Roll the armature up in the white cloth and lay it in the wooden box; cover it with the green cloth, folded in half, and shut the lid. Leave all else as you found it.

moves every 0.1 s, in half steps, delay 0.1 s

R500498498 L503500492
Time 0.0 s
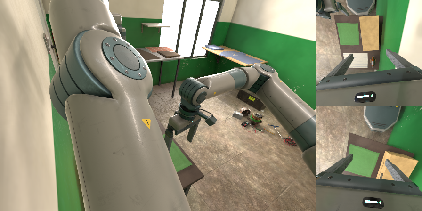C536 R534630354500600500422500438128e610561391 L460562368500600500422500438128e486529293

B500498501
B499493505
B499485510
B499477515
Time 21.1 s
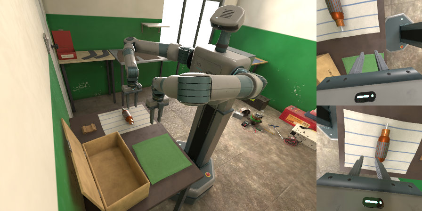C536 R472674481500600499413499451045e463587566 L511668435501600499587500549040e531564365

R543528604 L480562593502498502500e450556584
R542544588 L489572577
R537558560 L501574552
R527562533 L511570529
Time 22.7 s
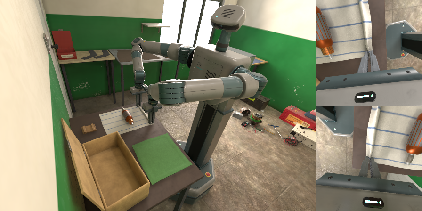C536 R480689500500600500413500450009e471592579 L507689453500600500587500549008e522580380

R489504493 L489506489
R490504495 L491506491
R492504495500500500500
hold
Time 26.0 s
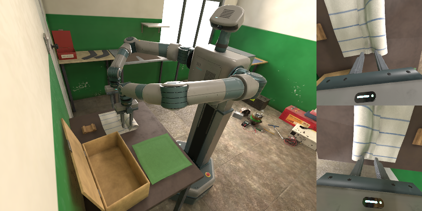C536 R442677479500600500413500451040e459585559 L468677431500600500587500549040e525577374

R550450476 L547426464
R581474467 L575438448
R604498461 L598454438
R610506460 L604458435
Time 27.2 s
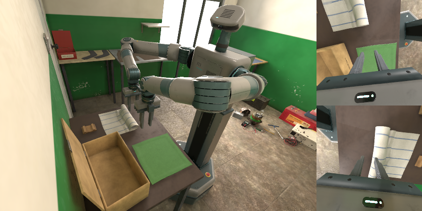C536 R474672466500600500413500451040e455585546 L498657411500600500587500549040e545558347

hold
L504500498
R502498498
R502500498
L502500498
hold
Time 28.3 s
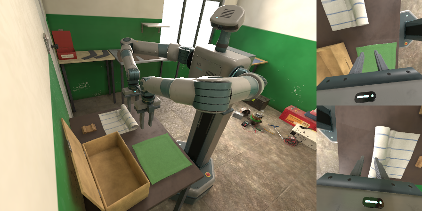C536 R473674466500600500413500451040e455586546 L500657409500600500587500549040e547559345

R496522496 L556512433500500500505e557502445
R487510489 L572516416e572502436
R474500482 L580518409
R456500474 L583520403
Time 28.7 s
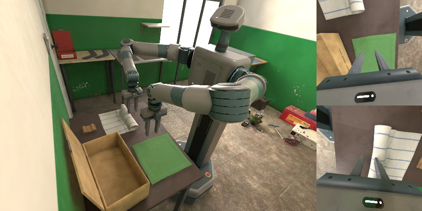C536 R471676464500600500413500451039e455587544 L511660395500600500587500549045e559559333

R443502467 L581520401
R437506462 L581520401e608512435
R435510462500500500500 L581520403e610514442
R435508462 L578518411e609510450
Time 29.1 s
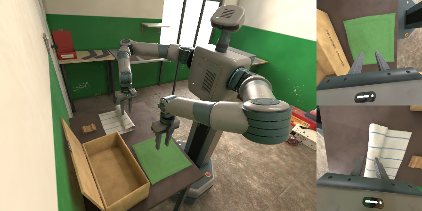C536 R461676459500600500413500451040e454587541 L523664379500600500587500549045e574561323

R437504462 L570516418
R435494462 L556512439
R431496462e494498459 L536506457
R431502462e494498455 L518504478
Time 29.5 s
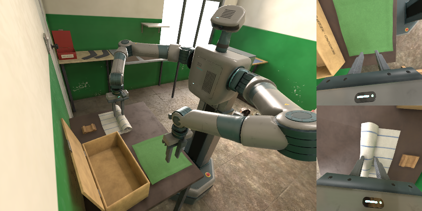C536 R448676451501600500413501451040e452587533 L536667364500600500587500549045e595564315

R435504464e494498453
R448504471
R466504481
R483488490
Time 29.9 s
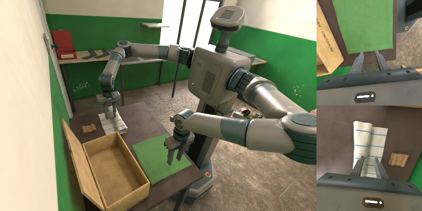C536 R438677445501600500413501451040e451587527 L536667363500600500587500549045e596564314

R500474500
R529466517
R557472533
R576484545
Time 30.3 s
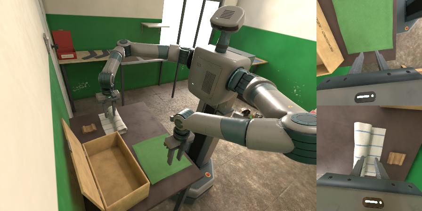C536 R442672447500600500413500451040e452585530 L536667363500600500587500549045e596564314

R582496550 L502498502
R569502540
R548502528
R527500514
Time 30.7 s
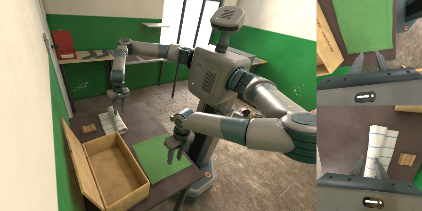C536 R453672454499600500413499451040e453585537 L536667363500600500587500549045e596564314

hold
hold
hold
hold
hold
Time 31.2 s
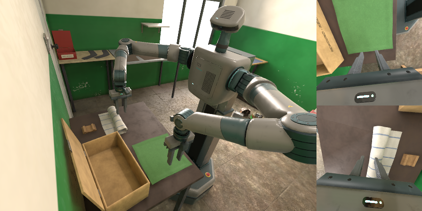C536 R455672455500600500413500451040e453585538 L536667363500600500587500549045e596564314

R500498502 L502498502
L500498504
hold
R502498502
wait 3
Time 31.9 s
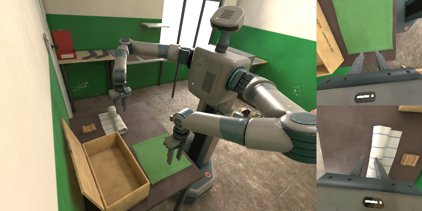C536 R455672455500600500413500451040e453585538 L536667364500600500587500549045e595564314

R508510505
R513520507
R517528512
R515526509
R504516502
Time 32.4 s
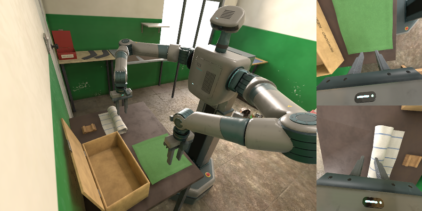C536 R457675456500600500413500451040e453587539 L536667364500600500587500549045e595564314

R487504491e497498486
R464494479e496494478 L502498500
R445494467e493492463
R435498462
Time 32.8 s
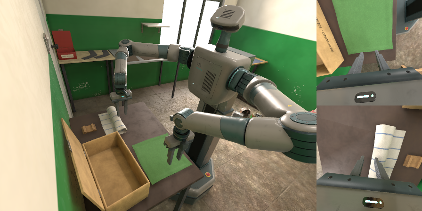C536 R454676454500600500413500451039e453587536 L536667364500600500587500549045e595563314

R431504460
R431510460
R431512462
R433508462 L502498502
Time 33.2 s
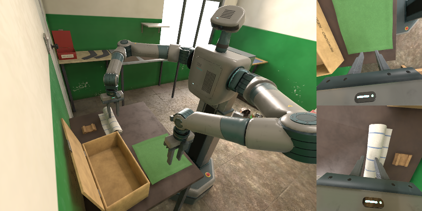C536 R441676447500600500413500451040e451587528 L536667363500600500587500549045e595564314

R433498462
R431492460
R431496460
R437504464
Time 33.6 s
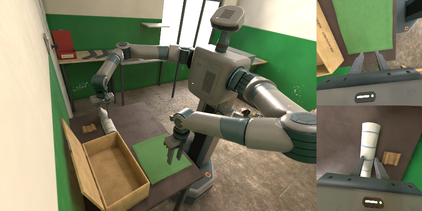C536 R428676440501600500413501451040e451588518 L536667364500600500587500549045e595564314

R446510471
R464510481
R477506488
R492488497
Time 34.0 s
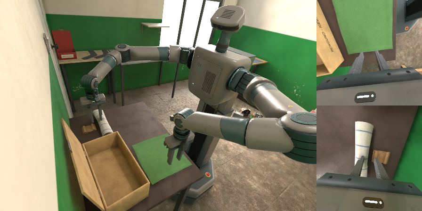C536 R419676435501600500413501451039e451589511 L536667363500600500587500549045e595564314

R504470504498500504525
R528462519493500513500
R553468531488500519517e497470576
R559480535488500519500
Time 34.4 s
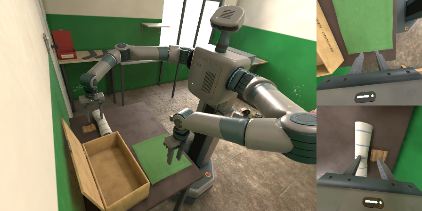C536 R421672436496600498413496451074e451585519 L536667363500600500587500549045e595564314

R548490526491500513500
R525496514495500508500
R512500505
hold
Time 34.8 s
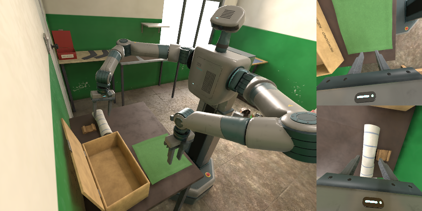C536 R428670440488599493414486451074e451584527 L536667364500600500587500549045e596564314

hold
hold
hold
hold
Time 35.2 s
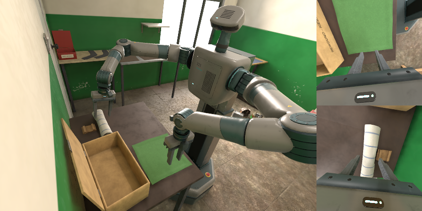C536 R428670440488599493414486451074e451584527 L536667364500600500587500549045e595564314

R500508500
R498522500
R498540500
R496552500
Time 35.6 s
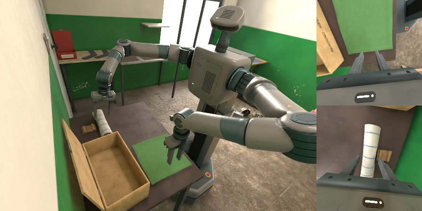C536 R428673440488599493414486451074e451586526 L536667363500600500587500549045e595564314

R496556498
R496556496
R494546495
R498536498
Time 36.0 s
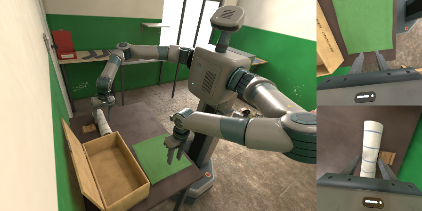C536 R427683439488599493414487451074e451591523 L536667364500600500587500549045e595564314

R498518500
R500506502500500500460
R502500500500500500460
R504498498500500500460
